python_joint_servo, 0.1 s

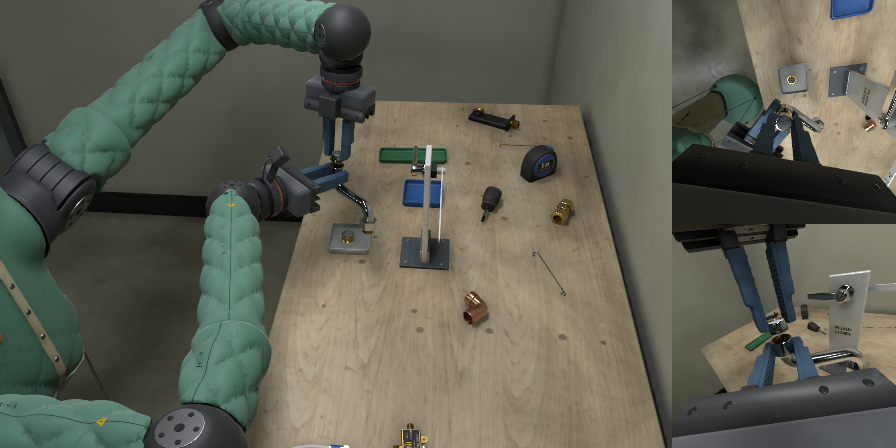R joints 97 -2 -93 115 9 -59 92, 534 457 167, 53 84 -13, 84 -54 1, 26. L joints -32 100 56 121 117 -103 123, 537 466 211, -5 -12 -99, 99 -16 -3, 22. Torso joints 487. Base. Camera 919 -500 874, -29 72 -62, 94 34 -5
right.servo_j([1.689, -0.042, -1.626, 2.003, 0.163, -1.028, 1.603])
right.gripper.move(0.026)
left.servo_j([-0.553, 1.749, 0.970, 2.111, 2.039, -1.794, 2.151])
left.gripper.move(0.022)
torso.move(0.487)
base.move(0.000, 0.000, 0.000)

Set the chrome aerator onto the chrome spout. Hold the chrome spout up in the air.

right.servo_j([1.690, -0.042, -1.626, 2.003, 0.164, -1.029, 1.602])
right.gripper.move(0.001)
left.servo_j([-0.553, 1.749, 0.970, 2.111, 2.039, -1.795, 2.150])
left.gripper.move(0.000)
